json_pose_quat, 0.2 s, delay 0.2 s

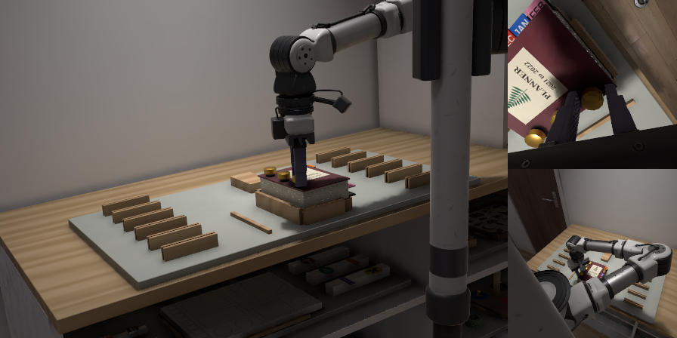R 484 265 99, 2 1 -100, -99 10 -2, 31. Base. Camera -612 524 418, 95 -15 -26, -18 -98 -8
{"arm": {"position": [0.484, 0.265, 0.099], "rotation": [0.010, -0.669, 0.743, -0.002], "gripper": 0.031}, "base": [0.000, 0.000, 0.000]}

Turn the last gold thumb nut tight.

{"arm": {"gripper": 0.000}}
